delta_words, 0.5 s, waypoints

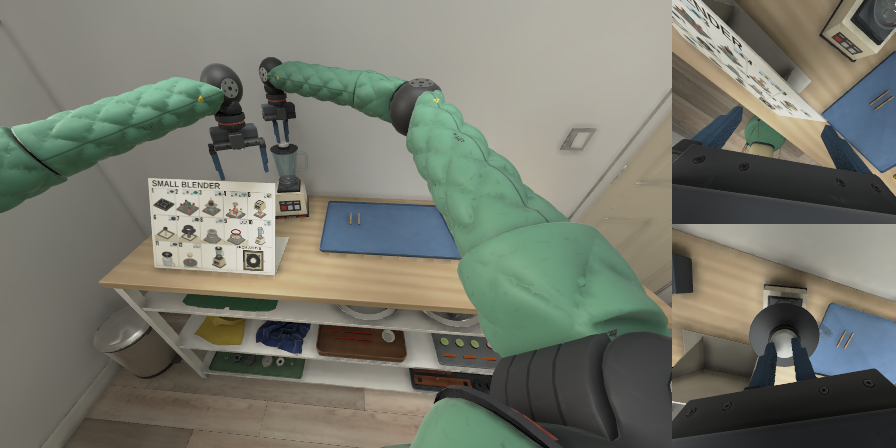R -203 271 876, 0 100 0, 91 0 41, 22. L -262 277 602, 0 100 0, 91 0 42, 110. Base. Camera 596, 0 61 79, 100 0 0

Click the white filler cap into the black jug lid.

R right 43 up 60 near 32 tipaway 0 open 38 L up 2 near 2 tipaway 0 B500500499
